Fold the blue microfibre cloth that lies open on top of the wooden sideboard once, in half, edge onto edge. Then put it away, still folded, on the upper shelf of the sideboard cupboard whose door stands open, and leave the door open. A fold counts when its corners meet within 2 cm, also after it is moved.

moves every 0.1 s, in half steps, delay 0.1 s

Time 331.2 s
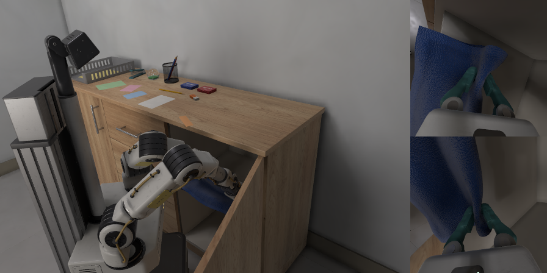C527 R520702517528577557556438556006e474612436 L478702556499578562557450564006e448614469

R540504555516486487500 L527504539519494474500
R534504546514488490500 L522506531517494478500
R528504538513492492500 L518506524515496481500
R520502525509494494490 L512504515510498488490
R513502513505496496500 L506502509505498492500
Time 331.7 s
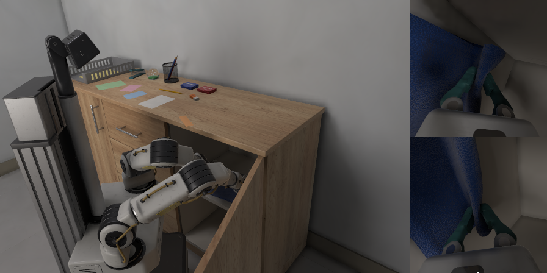C527 R528703529528568567546429553006e481624437 L483704563508569572545433559006e454620469

hold
R502498501501500498500 L500498500501500498500
hold
L500498500
hold
R498500499501500498500
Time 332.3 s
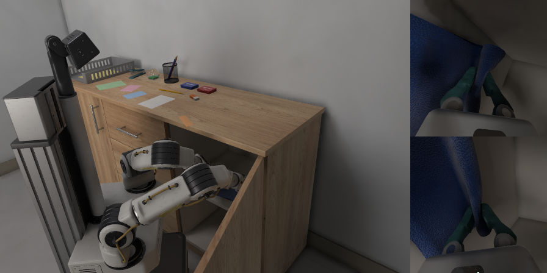C527 R529704530528567568544428553005e482627437 L484704564509568573543431559005e455621469

hold
hold
hold
hold
R500496500500500500510 L498498499500500500510
L500498500500500500509
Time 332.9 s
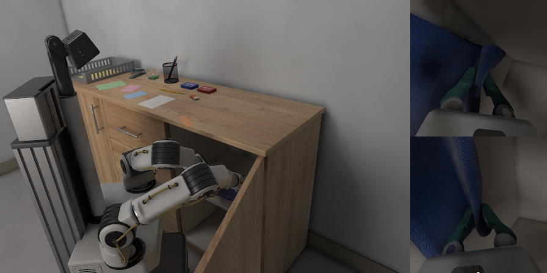C527 R529704530529567569544427552005e482626437 L484704564509568573543432559005e455621469

hold
L500498500501500498500
hold
hold
R500498500500500500514 L500496500500500500515
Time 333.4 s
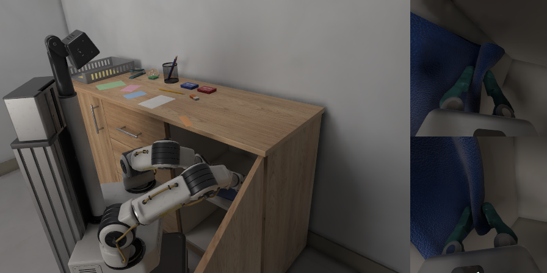C527 R529704530529567569544427552015e482626437 L484704564510568573543431559014e455621469

R502494501 L501494503
R502492504500500500504 L502492504500500500518
R504492505 L504492505
R508492510 L507492507503500499500
R513492513504500498500 L510492514504502498500
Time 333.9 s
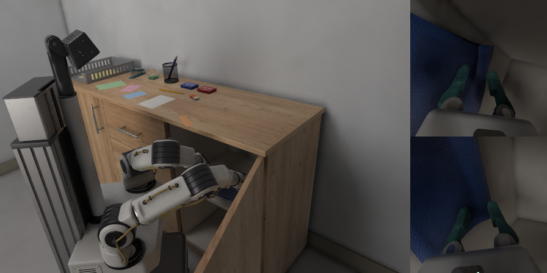C527 R530702531529567568544427553032e482627437 L485703565510568573543431559032e455621469

R517492521505500496500 L516492523505502496500
R522494531509500494500 L524494533507500493500
R526494536510500492500 L526494536510500492500
R526490536511500490500 L527490535513500492500
R517482525509502494500 L518482524
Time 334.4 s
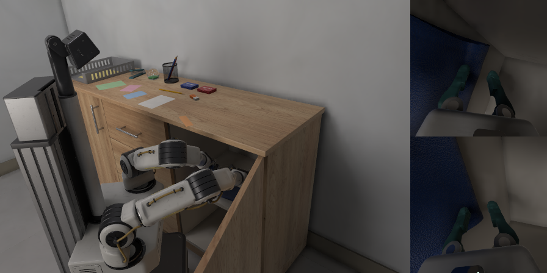C527 R537701539532560573540422547032e485635441 L491701573513562578540425553032e461625473

R499474504 L501476503
R483470479496502502500 L483472479497500505500
R466476456488502507500 L467476459488500514500
R455484441482504512500 L459484446481498521500
R450494434477504516500 L454494439479498525500
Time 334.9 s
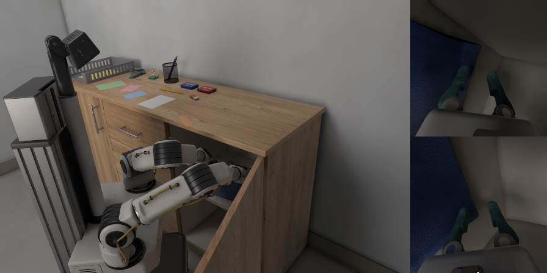C527 R532695533531565569544426550032e481624438 L487696567508567574545431557032e454620469

R448500430475504520500 L452500435477498528500e452472485
R448502430475504520500 L451502437476498530500e457472493
R447502432475506520503 L451502437476498530503
R449502433475506520500 L452502435476498530500
R447502432475504520513 L452502435476500530513
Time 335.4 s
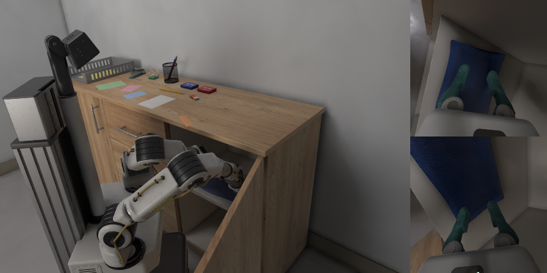C527 R520696517523581554556444560032e475613432 L476696553491579560557454568032e444615466

R447502432475504520500 L452504435476500530500
R450502434475504520521 L453502440477500528521
R455502441479502517500 L459502446481500526500
R466502454483502515503 L468502457484500521503
R475502469486502510500 L478500469488500514500e491482513
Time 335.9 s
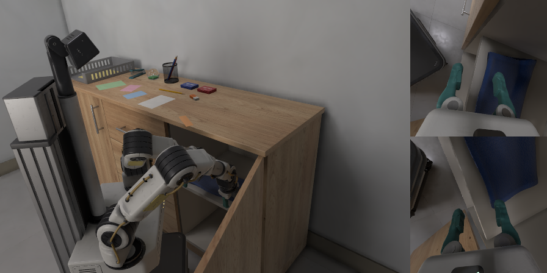C527 R508696500511592536565466567058e469606426 L465697537472585545565482574058e435610466

R485500483 L486500481492500509500e496484514
Le499492509
R497498498499500502500
hold
R500498500
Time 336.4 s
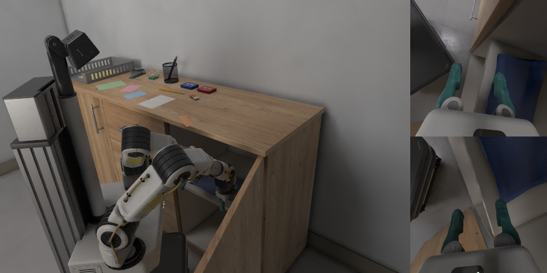C527 R505697497508595532567471568058e467604425 L462697534467585541566490574058e433607468

R498500496 L498500496500500500495
R495500489503500499500 L498504489503502499500
R487500480506500502500 L497512476503504499481
R479502467508500503500 L495522461502506501500e485496497
R473504454509500504500 L493530445502506501480e481494500
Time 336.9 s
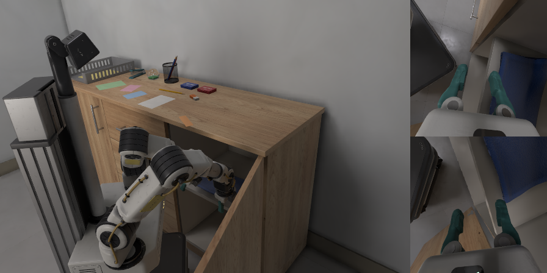C527 R503697493507593535568470567058e466603420 L462700529468584543568489572039e431608466

R468506443513500506500 L492534435503508499500e476504489
R466506442514500504500 L493534433503508499482e474514481
R470506447512500503500 L495532439503508499500e483508489
R477504459509500504500 L496524452502506501495e493500500
R483502472507500504500 L496516466500504500500e497498501
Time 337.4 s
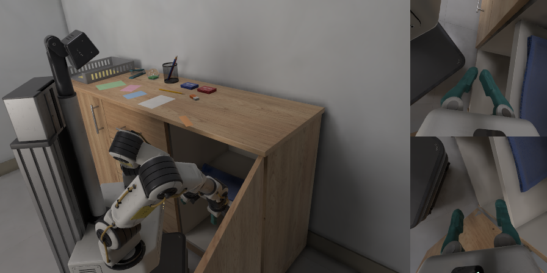C527 R496699479505589545569465563058e461602405 L460708514471583548573486567000e426610464

R490500486 L498508482
R496500495 L498504492498502499500
hold
hold
L499498502
hold
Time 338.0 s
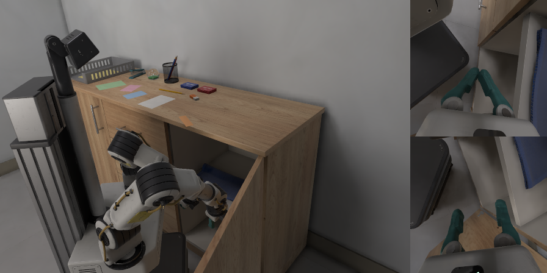C527 R495699477503589546569465563058e460603403 L460710511472583548574487566000e426609464

hold
L502498501
hold
hold
R497498501
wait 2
R500496500 L499496502
R500490500e499492497 L499490502e500492500
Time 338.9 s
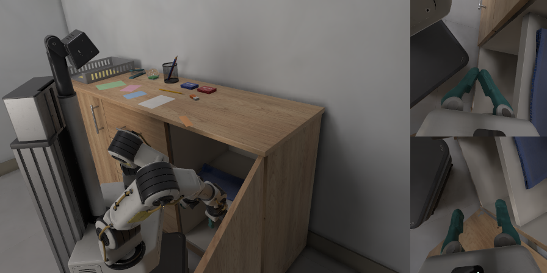C527 R494699477503589546569465563058e460603403 L460709511472583548574487566000e426609464

R500482500e501484498 L500482500e501484498
R497474501e501476498 L498476499e501476498
R497470501e500470500 L498470499e501470498
R500464500e500464500 L499464502e503464499
R500456500e500458500 L499456502e500458500
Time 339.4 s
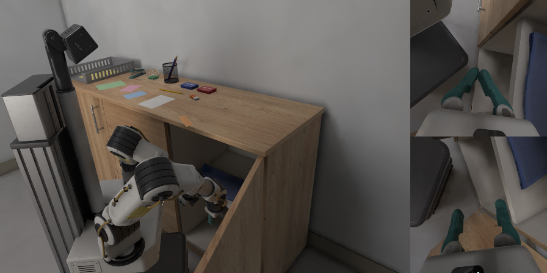C527 R494694477503589546569465563058e460598402 L460705511472583548574487566000e426605464

R499450502e498454499 L499452502e499454502
R497446501e494452498 L498446499e495450504
R500446500e494454498 L498446499e495452504
R500450500e497456498 L500450500e496454502
R499456502e500458500 L499456502e500458500
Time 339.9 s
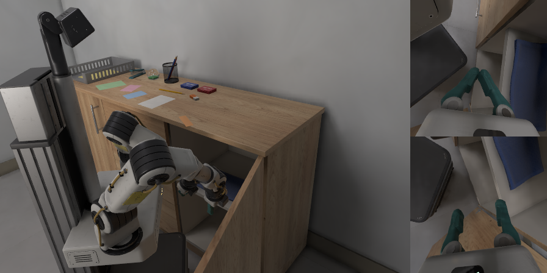C527 R495681477503589546569465563058e459586402 L460692511472583548574487566000e425592464

R499456502e500458500 L499456502e501460498
R497456501e500458500 L497456501e501458498
R498454499e500456500 L498456499e501458498
R499454502e500456500 L498454499e503456499
R499456502e502456501 L499456502e503458499
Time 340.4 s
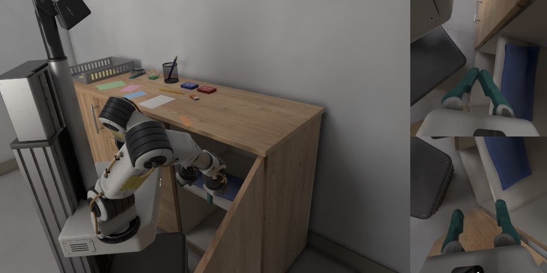C527 R495668477503589546569465563058e459573402 L460679511472583548574487566000e424579464

R499456502e500456500 L499456502e503458499
R498454499e498456499 L499454502e500456500
R498454499e500456500 L500454500e500456500
R499456502e502456501 L498458499e503458499
R499456502e500456500 L498456499e502456501
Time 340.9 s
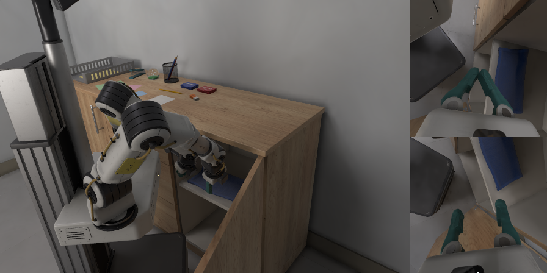C527 R495657477503589546569465563058e459561402 L460667512472583548574487566000e425567464

R500456500e500458500 L499454502e500458500
R498456499e500458500 L499456502e501458498
R497458501e502458501 L497458501e504458498
R499454502e500456500 L497454501e502456501
R499454502e500456500 L499454502e502456501
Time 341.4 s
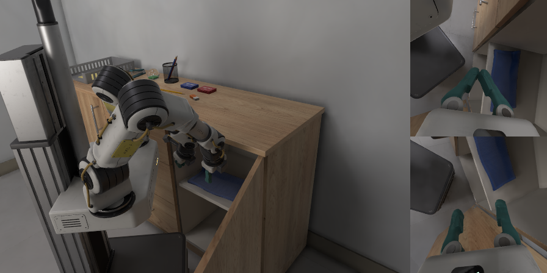C527 R495647477503589546569465563058e459552402 L460657511472583548574487566000e425558464

R500452500e498456499 L499454502e500456500
R497454501e500456500 L500456500e501458498
R497454501e500456500 L498454499e500456500
R497454501e500456500 L497454501e500456500
R500456500e502456501 L497456501e503456499
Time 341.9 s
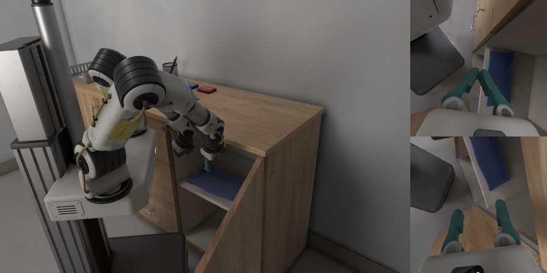C527 R495635477503589546569465563058e459540402 L460646511472583548574487566000e425547464

R499454502e500454500 L499454502e502456501
R499452502e497456501 L500452500e500456500
R497456501e500456500 L499456502e501458498
R497456501e500456500 L497456501e503458499
R499454502e500456500 L497454501e502456501
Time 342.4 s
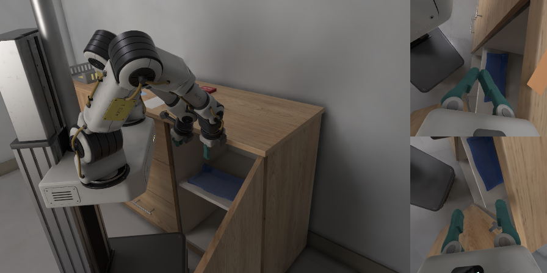C527 R495623477503589546569465563058e459529402 L460634512472583548574487566000e425535464

R500452500e498456499 L497454501e500456500
R497456501e500456500 L499456502e503458499
R497456501e500456500 L500456500e503458499
R499454502e500456500 L500454500e500456500
R500454500e500458500 L497456501e500458500
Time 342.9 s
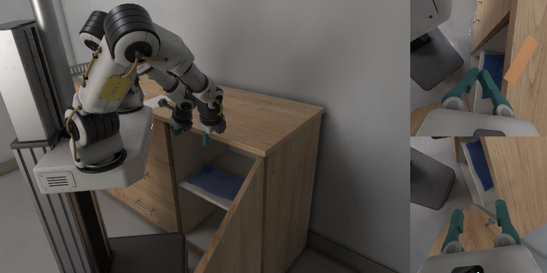C527 R495612477503589546569465563058e459517402 L460622511472583548574487566000e425523464

R499456502e500458500 L497458501e503458499
R497462501e503460502 L497462501e504460498
R497468501e507460504 L499466502e508464496
R497474501e505468503 L499472502e508472496
R499480502e502478501 L499480502e504480498
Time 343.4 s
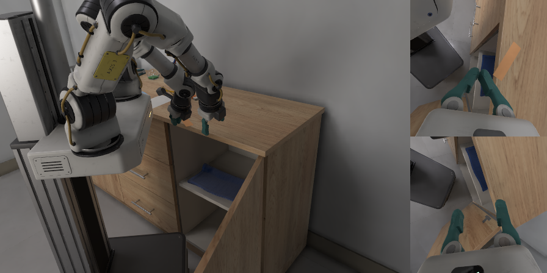C527 R495602477503589546569465563058e460506402 L460612512472583548574487566000e425513464

R499486502e498490499 L497488501500500500500e500488500
Re498496499
hold
hold
L501498503498498499500
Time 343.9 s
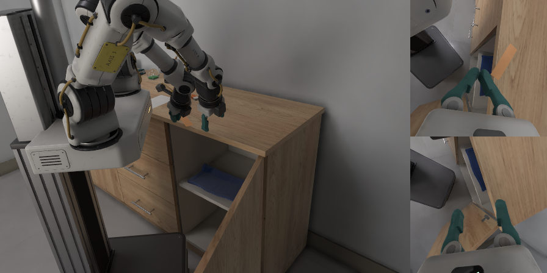C527 R495599477503589546569465563058e460503403 L460610512472583548574487566000e426510463

L500498507497494498500
L501498513492486495500
L503500517488480492500
L505500522488476490500
L505500525486474488500
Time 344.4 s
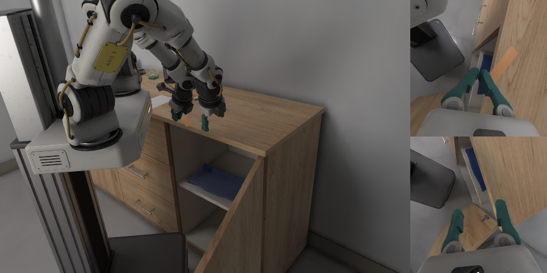C527 R495599477503589546569465563058e460503403 L461610514470587540565488575000e429508466

L505500525484472487500
L505502525483470489500
L505500525483470489500
L505500525484472487500
L507500526484472487500
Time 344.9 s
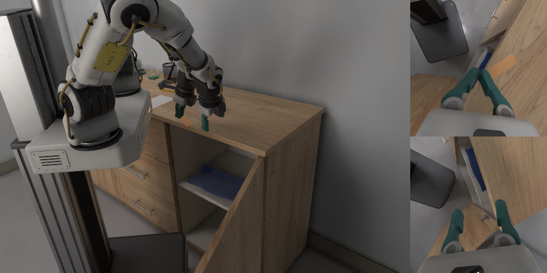C527 R495599477503589546569465563058e460503403 L463610521472594518542495590000e438503475

L507502526485472490500
L507504529485474490500
L509508530488476490500
L510512533491482492500
L508516532494488494500
